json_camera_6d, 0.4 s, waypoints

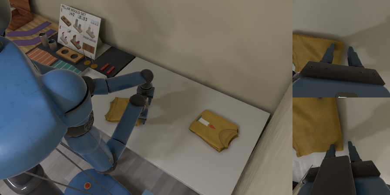R -39 128 1342, 2 49 87, 97 19 -13, 43. L -6 23 1435, -3 60 80, 97 20 -12, 43. Base. Camera 1129, -6 -66 -75
{"right": {"position": [-0.039, 0.128, 1.342], "rotation": [0.231, -0.852, 0.469, 0.973, 0.194, -0.126], "gripper": 0.043}, "left": {"position": [-0.006, 0.023, 1.435], "rotation": [0.232, -0.774, 0.589, 0.972, 0.203, -0.116], "gripper": 0.043}, "base": [0.000, 0.000, 0.000]}

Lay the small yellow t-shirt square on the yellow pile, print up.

{"right": {"position": [-0.038, 0.134, 1.349], "rotation": [0.231, -0.852, 0.470, 0.973, 0.194, -0.126], "gripper": 0.043}, "left": {"position": [-0.005, 0.028, 1.442], "rotation": [0.232, -0.774, 0.589, 0.972, 0.203, -0.116], "gripper": 0.043}, "base": [0.000, 0.000, 0.000]}
